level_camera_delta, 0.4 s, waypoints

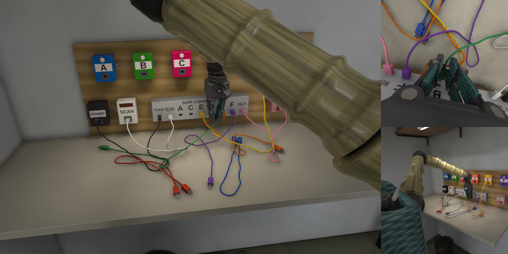R 83 427 957, -2 99 14, -99 0 -13, 16. Base. Camera 527, -1 44 90, 100 3 0

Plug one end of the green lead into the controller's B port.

R500499500500499500484 B500500500
